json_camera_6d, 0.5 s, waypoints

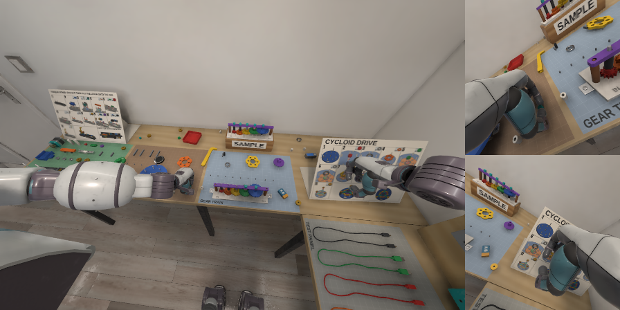R 424 106 558, 0 64 77, 14 -76 64, 11, tips 24 36 133, 26 80 135, 9 54 93. L -217 161 790, 0 64 77, -9 77 -64, 0, tips 24 -42 134, 27 -72 136, 9 -54 93. Base. Head 9 50. Camera 708, 0 -64 -76
{"right": {"position": [0.424, 0.106, 0.558], "rotation": [-0.990, -0.112, 0.090, 0.144, -0.758, 0.637], "gripper": 0.011, "thumb": [0.024, 0.036, 0.133], "index": [0.026, 0.080, 0.135], "middle": [0.009, 0.054, 0.093]}, "left": {"position": [-0.217, 0.161, 0.790], "rotation": [0.996, 0.069, -0.056, -0.089, 0.766, -0.637], "gripper": 0.000, "thumb": [0.024, -0.042, 0.134], "index": [0.027, -0.072, 0.136], "middle": [0.009, -0.054, 0.093]}, "base": [0.000, 0.000, 0.000], "head": [0.150, 0.871]}

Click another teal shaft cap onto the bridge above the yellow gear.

{"right": {"position": [0.424, 0.106, 0.558], "rotation": [-0.990, -0.112, 0.090, 0.144, -0.758, 0.637], "gripper": 0.011, "thumb": [0.024, 0.036, 0.133], "index": [0.026, 0.080, 0.135], "middle": [0.009, 0.054, 0.093]}, "left": {"position": [-0.218, 0.161, 0.790], "rotation": [0.996, 0.069, -0.056, -0.089, 0.766, -0.637], "gripper": 0.000, "thumb": [0.025, -0.046, 0.132], "index": [0.028, -0.069, 0.134], "middle": [0.009, -0.054, 0.086]}, "base": [0.000, 0.000, 0.000], "head": [0.149, 0.870]}
